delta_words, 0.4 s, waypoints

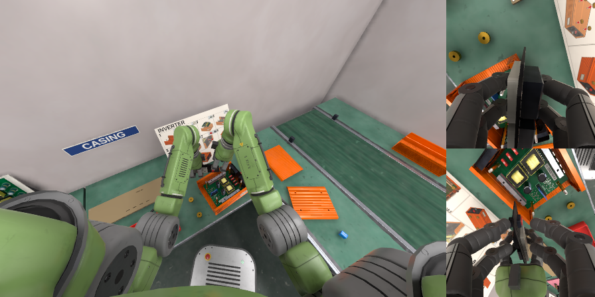R -22 544 349, -27 96 7, -10 4 -99, 24, tips 19 -20 147, 18 20 147, -18 20 147, -18 -19 146. L -122 646 358, 4 100 -3, -9 3 100, 0, tips 18 11 144, 18 -5 142, -18 -6 142, -18 7 143. Base. Head 7 52. Camera 1601, 0 79 62, 100 0 0

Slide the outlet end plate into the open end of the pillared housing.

R left 1 up 1 tipaway 0t500500500i500500500m500501500r500500500 L right 5 up 1 away 1 cw 9 open 1t500495498i500509496m500513492r500487494 B500500500
